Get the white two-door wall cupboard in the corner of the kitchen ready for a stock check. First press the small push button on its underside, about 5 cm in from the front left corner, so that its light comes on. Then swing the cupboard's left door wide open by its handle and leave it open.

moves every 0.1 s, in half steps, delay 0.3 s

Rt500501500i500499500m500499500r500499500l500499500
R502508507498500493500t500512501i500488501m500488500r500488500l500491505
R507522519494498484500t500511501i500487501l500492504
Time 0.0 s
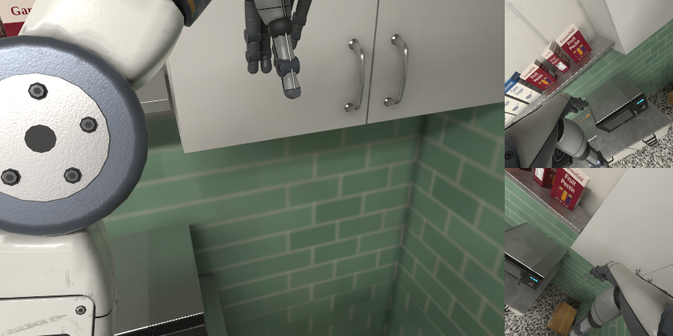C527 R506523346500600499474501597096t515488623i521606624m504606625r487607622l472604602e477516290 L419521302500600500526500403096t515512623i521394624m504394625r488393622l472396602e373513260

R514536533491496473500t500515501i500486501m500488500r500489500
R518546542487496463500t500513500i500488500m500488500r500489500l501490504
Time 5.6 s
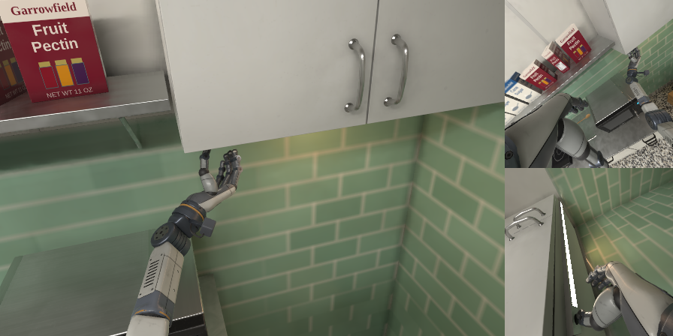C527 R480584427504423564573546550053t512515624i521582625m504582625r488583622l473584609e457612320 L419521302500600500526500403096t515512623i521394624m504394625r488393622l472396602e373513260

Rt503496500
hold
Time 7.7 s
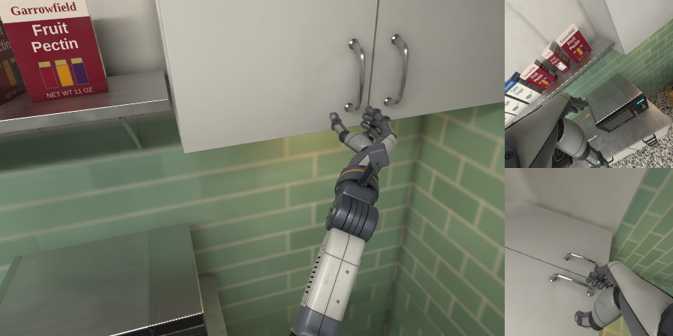C527 R547556403474465590596504529056t515511624i521582625m504582625r488583622l473585609e504614309 L419521302500600500526501403096t515512623i521394624m504394625r488393622l472396602e373513260

hold
hold
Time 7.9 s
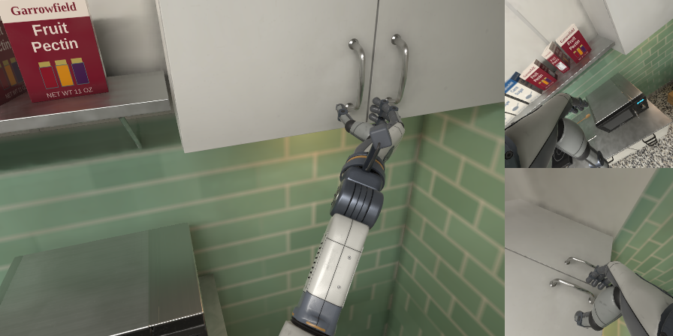C527 R549553404476469592597503526056t515511624i521582625m504582625r488583622l473585609e504611311 L419521302500600500526500403096t515512623i521394624m504394625r488393622l472396602e373513260

R509486513494506498500t500505500i500495500m500495500r500495500l500495500
R517470527489512495500
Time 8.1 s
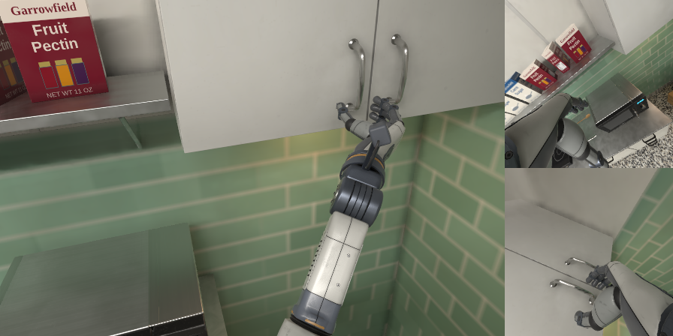C527 R549553404477469592597503525056t515511624i521582625m504582625r488583622l473585609e504610312 L419521302500600500526500403096t515512623i521394624m504394625r488393622l472396602e373513260

R521462539487516494500i500495500r500495500l500495500
R519464544487518494500t499504500i500495500m500496500r500495500l500495500
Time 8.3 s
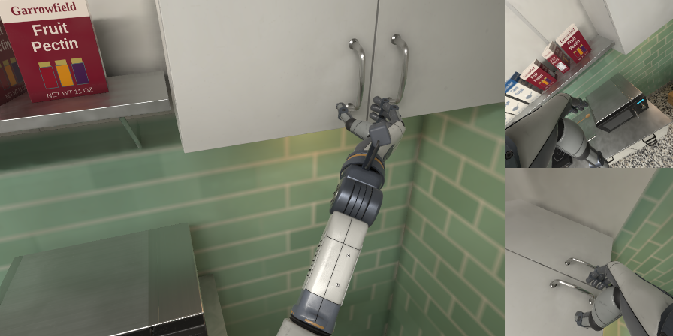C527 R549553404477470593597503525056t515511624i521582625m504582625r488583622l473584609e504610312 L419521302500600500526500403096t515512623i521394624m504394625r488393622l472396602e373513260

R509468544488514497500t499504500i500495500m500496500r500495500l500495500
R497474541490508497500t500504500i500495500m500496500r500495500l500495500
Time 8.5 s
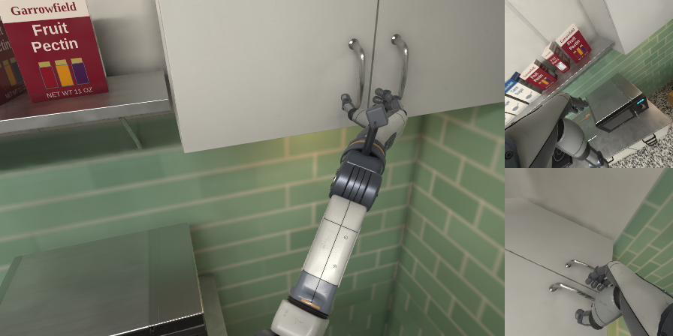C527 R552550408482475595598502519048t516515624i521578625m504578625r488579622l473580609e503605315 L419521302500600500526500403096t515512623i521394624m504394625r488393622l472396602e373513260

R492482531494504498500t500504500i500495500m500496500r500495500l500495500
R491488518t500504500i500495500m500496500r500495500l500495500
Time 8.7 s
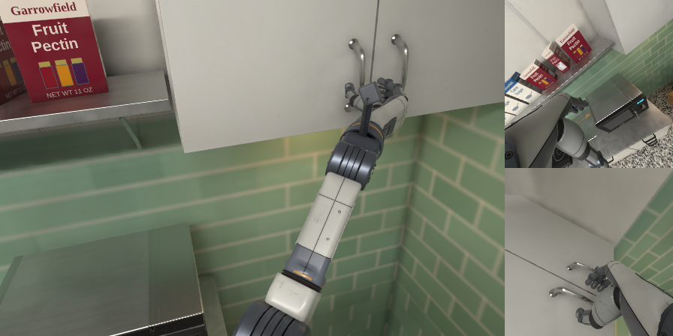C527 R554546413487479597599501513044t515516624i521575625m504576625r488576622l473577609e502598320 L419521302500600500526500403096t515512623i521394624m504394625r488393622l472396602e373513260

R495492509498502499500t500504500i500495500m500496500r500495500l500495500
Rt500505500i500495500m500496500r500495500l500495500
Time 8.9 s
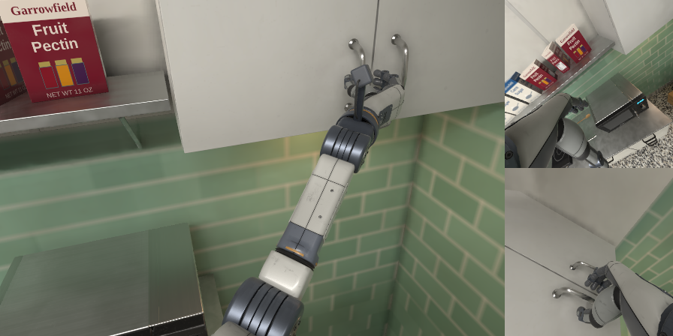C527 R554544417489483598599501511039t515519624i521572625m504574625r488573622l473574609e500591323 L419521302500600500526501403096t515512623i521394624m504394625r488393622l472396602e373513260

R500500500t500505500i500495500m500496500r500495500l500495500
Rt500505500i500495500m500496500r500495500l500495500
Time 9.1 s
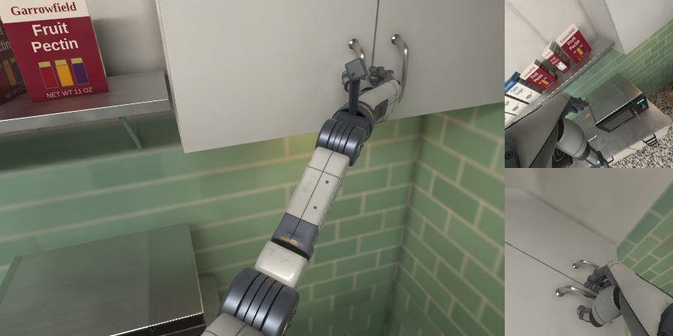C527 R553543419490483598599501511034t515521625i521569625m504571625r488570622l472571609e499588324 L419521302500600500526500403096t515512623i521394624m504394625r488393622l472396602e373513260

Rt500505500i500495500m500496500r500495500l500495500
Rt500505500i500495500m500496500r500495500l500495500
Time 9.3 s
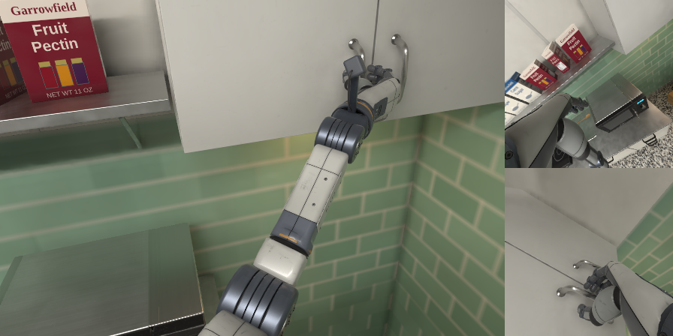C527 R553542419490484598599501510029t515524625i521566625m504569625r488567622l472568609e498587324 L419521302500600500526500403096t515512623i521394624m504394625r488393622l472396602e373513260

Rt500505500i500495500m500496501r500494500l500495500
Rt500505500i500495500m500496500r500494500l500495500
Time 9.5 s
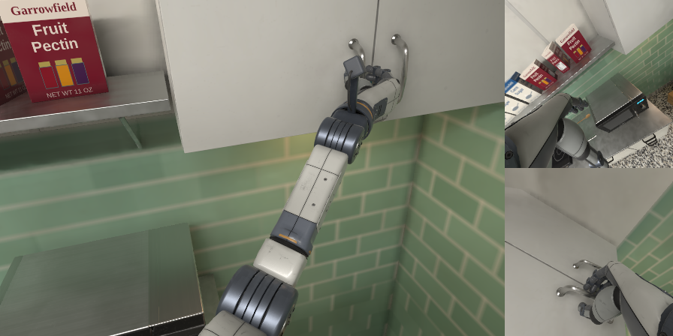C527 R553543419490484598599501510023t515526625i521563625m504566625r488564622l472565609e498587324 L419521302500600500526500403096t515512623i521394624m504394625r488393622l472396602e373513260

Rt500505500i500495500m500495500r500494500l500495500
Rt500505500i500495500m500495500r500494500l500495500
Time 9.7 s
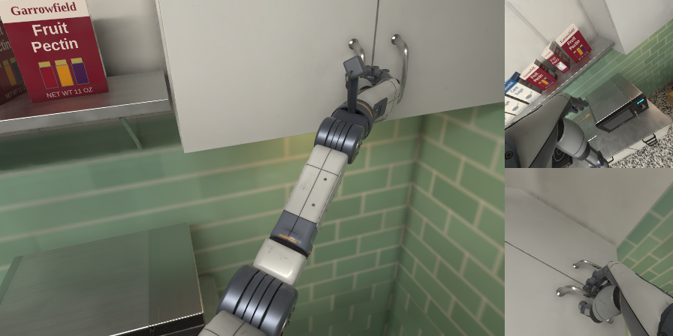C527 R553543419490484598599501510018t515529625i521560625m504564625r488561622l472562609e498587324 L419521302500600500526500403096t515512623i521394624m504394625r488393622l472396602e373513260

Rt500505500i500499500m500495500r500495500l500498500
Rt500505500m500495500l501501500
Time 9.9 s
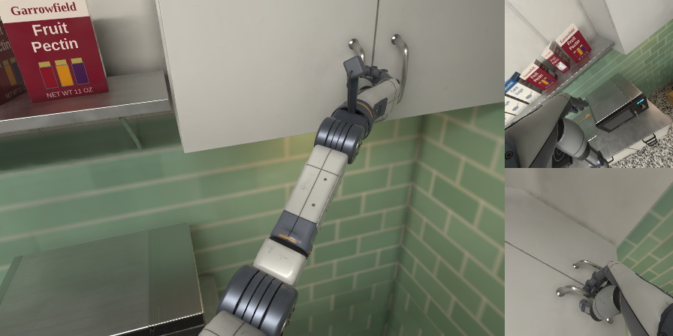C527 R553543419490484598599501510012t515532625i521558626m504561625r488557622l472559609e498587324 L419521302500600500526500403096t515512623i521394624m504394625r488393622l472396602e373513260

Rt500501500m500495500
Rm500495500
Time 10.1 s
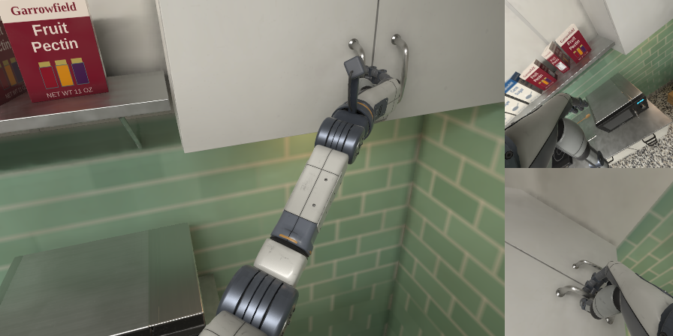C527 R553543419490484598599501510007t515535625i521556626m504558625r488554622l472557609e498587324 L419521302500600500526500403096t515512623i521394624m504394625r488393622l472396602e373513260

Rt501512496i500493498m500498499r500497499l500499500
R500500494t503529487i499484493m500495496r501495498l500498499
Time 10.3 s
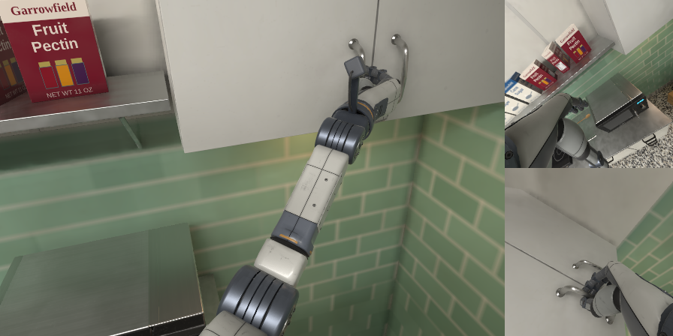C527 R553543419490484598599501510004t515536625i521557626m504555625r487553622l472558609e498587324 L419521302500600500526500403096t515512623i521394624m504394625r488393622l472396602e373513260

R500498485501502498500t506542476i498476489m501491494r501493497l500497499
R502498469501508498500t506543473i498475487m501490494r501493497
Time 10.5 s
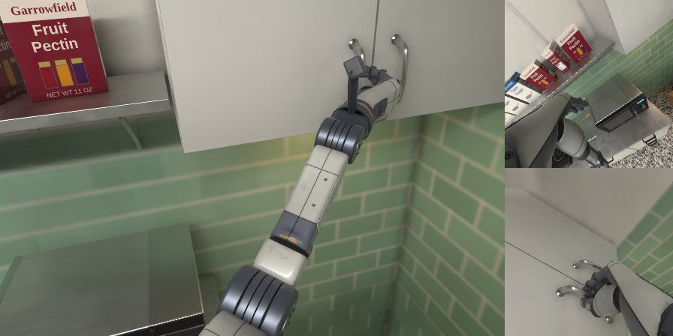C527 R553543419490484598599501510003t515536625i521557626m504553626r487553622l473558609e498587324 L419521302500600500526500403096t515512623i521394624m504394625r488393622l472396602e373513260

R503498449502512501500m501492495
R504500422501516502500
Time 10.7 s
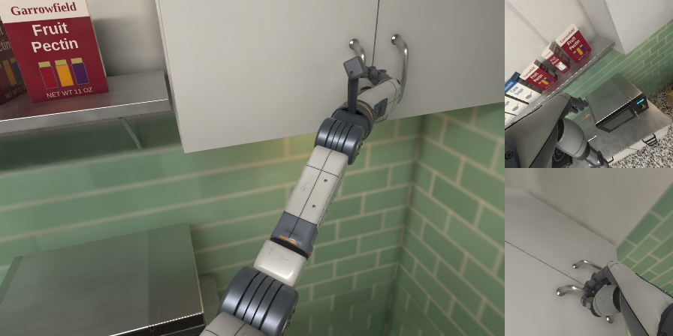C527 R553543419490484598600500510000t516540624i521555625m504552624r487551622l473558609e498587324 L419522302500600500526500403096t515512623i521394624m504394625r488393622l472396602e373513260

R503500404501520502500
R497500396499524502500r501494497
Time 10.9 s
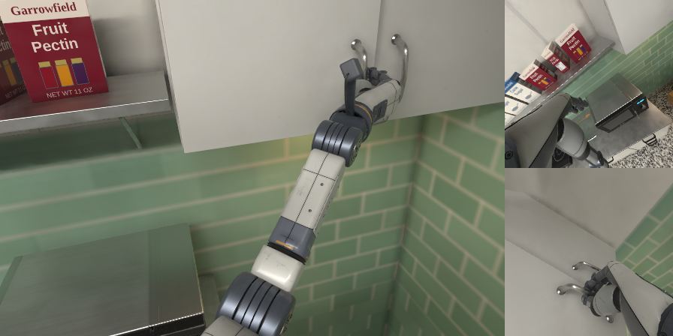C527 R553543416494484598600499506000t516542623i521555625m505551623r487551622l473558609e497590324 L419522303500600500526500403096t515512623i521394624m504394625r488393622l472396602e373513260

R493500397499528502500
R488502397500530500500t506534477r501497499
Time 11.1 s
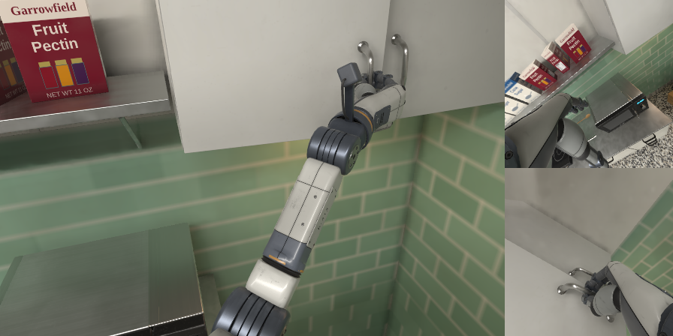C527 R553543408500483599600499500000t516543623i521555625m505550623r487550622l473559609e496596323 L419522302500600500526500403096t515512623i521394624m504394625r488393622l472396602e373513260

R484502398502530501500
R476502398501530502500
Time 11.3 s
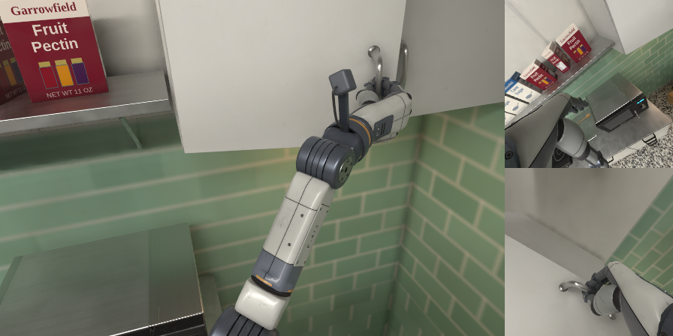C527 R552542396509484598600499491000t515547621i521553625m505550622r488546620l472557609e492602322 L418521302500600500526500403096t515512623i521394624m504394625r488393622l472396602e373513260

R470500397499530502500
R465500399499530502500r500499499
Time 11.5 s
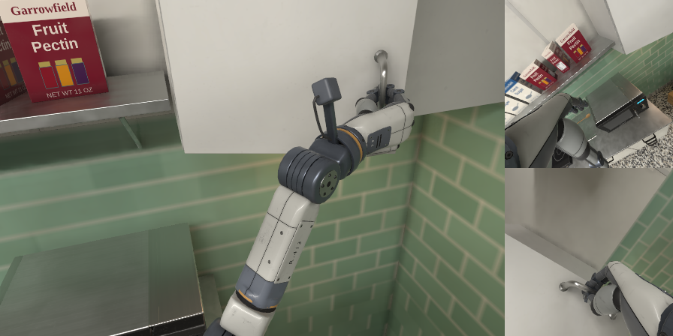C527 R550543385520483597598499480000t515547621i521553625m505550622r488546620l473557609e488607321 L418522302500600500526500403096t515512623i521394624m504394625r488393622l472396602e373513260

R459502404499530502500
R455502407501530502500
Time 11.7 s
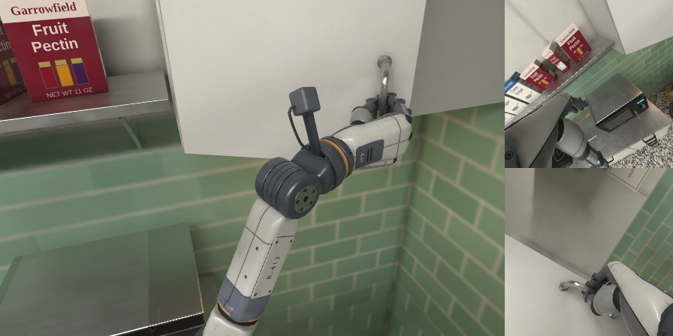C527 R547543374531483594595499469000t515547621i521553625m505550622r488546620l473557609e483611321 L418522302500600500526500403096t515512623i521394624m504394625r488393622l472396602e373513260

R448502407502530501500
R443502412500530500500
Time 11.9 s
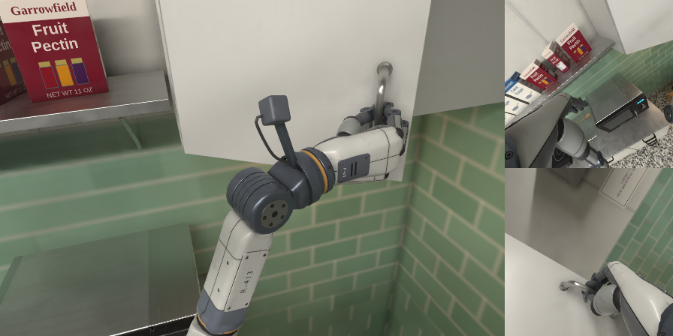C527 R542543364540483590591499459000t515547621i521553625m505549622r488545620l473557609e477614320 L418522302500600500526500403096t515512623i521394624m504394625r488393622l472396602e373513260

R438500415499528502500
R432500420501528502500
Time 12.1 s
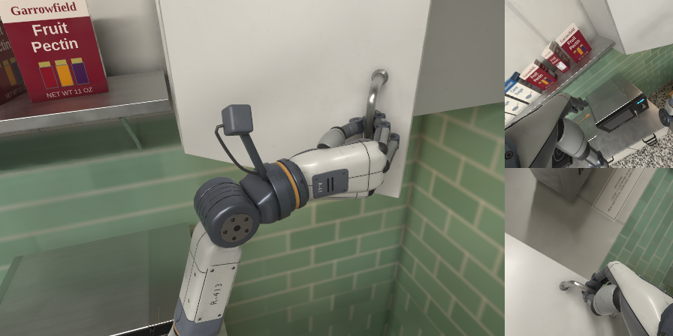C527 R536543355550483585586499449000t515547621i521553625m505549622r488545619l473557609e471615319 L418522302500600500526500403096t515512623i521394624m504394625r488393622l472396602e373513260

R428500423501528502500
R422500429501526502500
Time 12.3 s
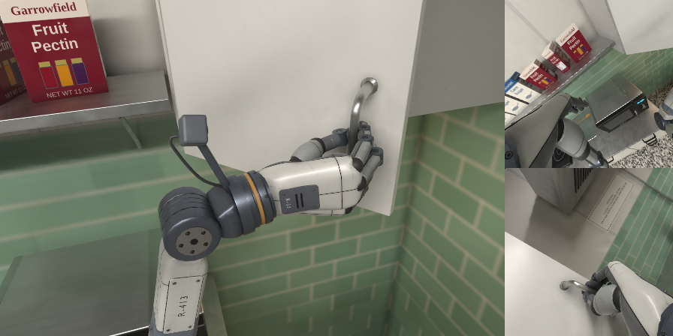C527 R529543346559483579580499440000t516547621i521553625m505549622r488545619l473557609e465617318 L418522302500600500526500403096t515512623i521394624m504394625r488393622l472396602e373513260

R418500435501524502500t506535477
R421500446499522502500
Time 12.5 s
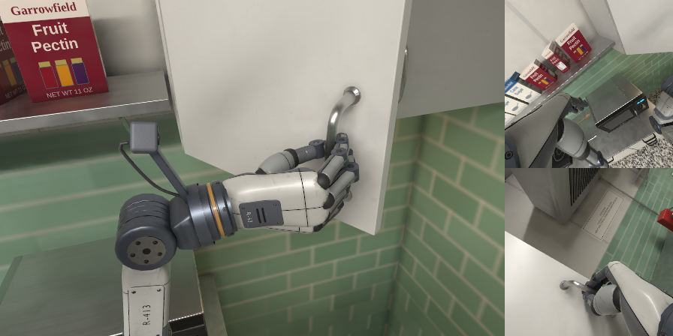C527 R521543339566484573574499433000t515547621i521553625m505549622r488545619l473557609e459618317 L418522303500600500526500403096t515512623i521394624m504394625r488393622l472396602e373513260

R426498458499522502500
R434498468501518502500
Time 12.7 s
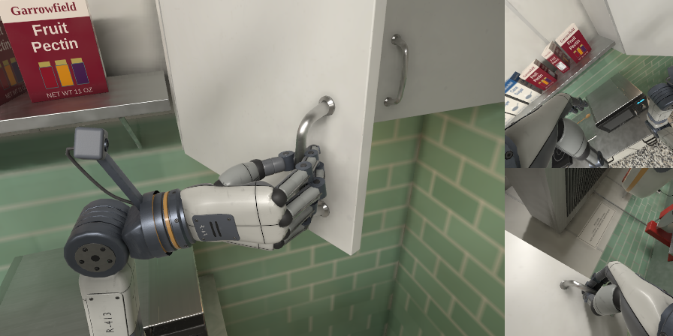C527 R512543332573484567568499426000t515547621i521553625m505549622r488545619l473557609e454618315 L418522303500600500526500403096t515512623i521394624m504394625r488393622l472396602e373513260

R443498474502514501500
R457498482502508501500
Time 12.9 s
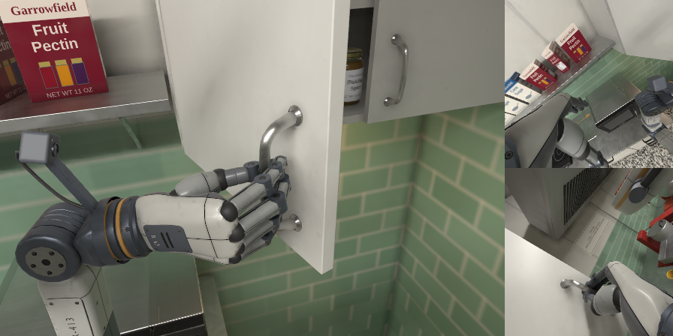C527 R503543328578485561562499421000t515547621i521553625m505549622r488545619l473557609e449619313 L418522302500600500526500403096t515512623i521394624m504394625r488393622l472396602e373513260

R473498486502504501500
R486498490502502501500
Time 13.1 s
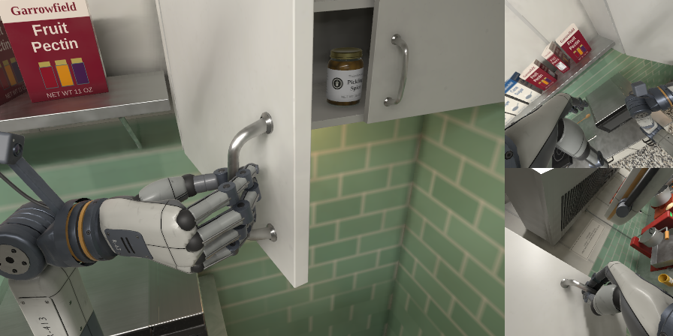C527 R496543325582485556557499418000t515547621i521553625m505549622r488545619l473557609e446618312 L419522302500600500526500403096t515512623i521394624m504394625r488393622l472396602e373513260

hold
hold
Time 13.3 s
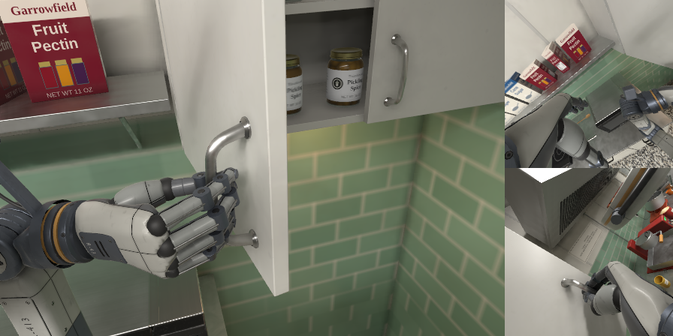C527 R492543323583485554554500416000t515547621i521553625m505550622r488545619l473557609e444618312 L418522302500600500526500403096t515512623i521394624m504394625r488393622l472396602e373513260

hold
R500498494t504527484i499482492m499495498
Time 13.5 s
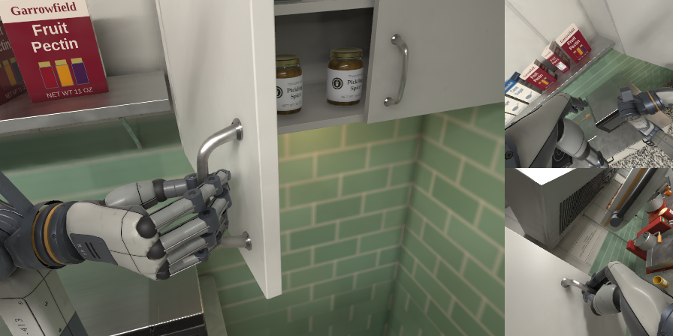C527 R491542323583485553554500416000t515547621i521553625m505550622r488545619l473557609e444617311 L419522302500600500526500403096t515512623i521394624m504394625r488393622l472396602e373513260

R498498493t501510496i500494498m500498499l500499500e512498507
R496498491t500499500i500501500m500501500r500501500l500501500e518498511
R494500490t500497500i501503500m501503500r500504500l500503500e516498510
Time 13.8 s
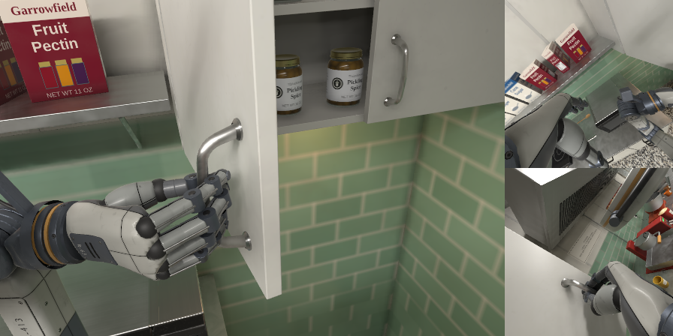C527 R491542323583485553554500416000t515547621i521553625m505549622r488545619l473557609e444617311 L419522302500600500526500403096t515512623i521394624m504394625r488393622l472396602e373513260

R489502489t500496499i500505499m501506500r500505500e511500505
R481504485t499481501i500515500m500513501r500519502l501511500e510502503
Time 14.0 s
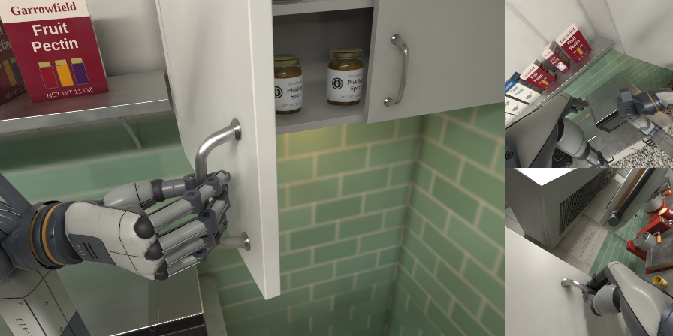C527 R490542323583485553554500416000t515546622i520554625m505549622r488545619l472557609e445617312 L419521302500600500526500403096t515512623i521394624m504394625r488393622l472396602e373513260

R467510475501500498500t499464501i500524501m500525503r499531502l498522501e514504504
R454518465t500448498i500534501m499538503r500538503l499530499e519504505
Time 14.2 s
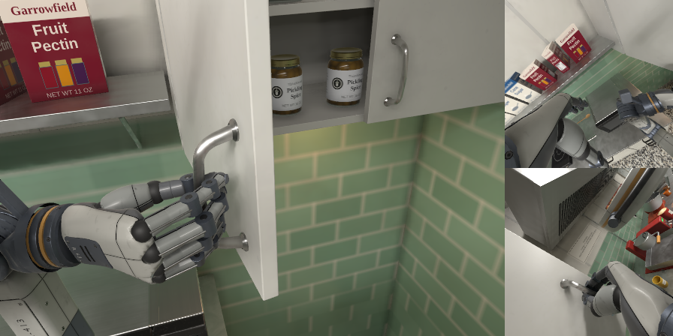C527 R490543322583485553554500416000t516543622i521556625m505551622r488547619l473559609e446617313 L419522302500600500526500403096t515512623i521394624m504394625r488393622l472396602e373513260

R441530459501502498500t500465500i500528500r500529502l499528497e527504507
R437540458499502496500t500485500m499521500r500518500l501517496e519512499
